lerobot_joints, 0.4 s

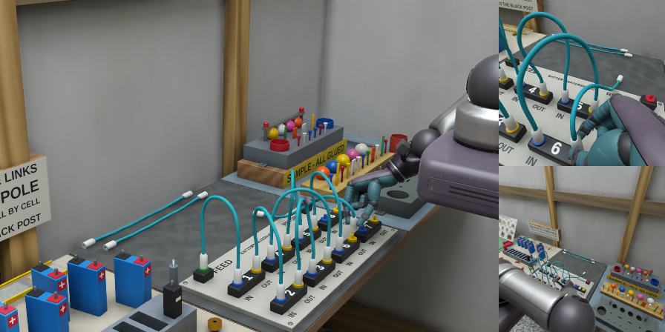R joints 93 82 40 123 45 3 -116, 344 -68 83, -3 53 -85, 100 7 0, 3, tips 16 35 124, 17 60 126, 7 45 63, -10 43 56, -22 42 50. Torso joints 886. Base. Camera -197 1218 714, 51 -79 -35, -83 -55 3
{"j1.pos": 92.7, "j2.pos": 82.1, "j3.pos": 39.8, "j4.pos": 123.1, "j5.pos": 45.1, "j6.pos": 3.2, "j7.pos": -115.6, "grip.pos": 3, "thumb_x.pos": 15.9, "thumb_y.pos": 34.6, "thumb_z.pos": 124.3, "index_x.pos": 16.7, "index_y.pos": 60.0, "index_z.pos": 126.0, "middle_x.pos": 6.7, "middle_y.pos": 45.2, "middle_z.pos": 62.6, "ring_x.pos": -10.1, "ring_y.pos": 43.1, "ring_z.pos": 55.6, "little_x.pos": -22.0, "little_y.pos": 42.0, "little_z.pos": 50.4, "t1.pos": 886.4, "forward.pos": 0.0, "left.pos": 0.0, "turn_left.pos": 0.0}

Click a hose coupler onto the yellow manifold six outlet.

{"j1.pos": 92.7, "j2.pos": 82.5, "j3.pos": 40.1, "j4.pos": 123.1, "j5.pos": 45.1, "j6.pos": 2.7, "j7.pos": -115.7, "grip.pos": 0, "thumb_x.pos": 17.9, "thumb_y.pos": 49.5, "thumb_z.pos": 119.3, "index_x.pos": 17.9, "index_y.pos": 44.1, "index_z.pos": 120.0, "middle_x.pos": 6.7, "middle_y.pos": 45.2, "middle_z.pos": 62.5, "ring_x.pos": -10.2, "ring_y.pos": 43.4, "ring_z.pos": 55.6, "little_x.pos": -21.7, "little_y.pos": 42.0, "little_z.pos": 50.3, "t1.pos": 886.4, "forward.pos": 0.1, "left.pos": 0.0, "turn_left.pos": 0.0}
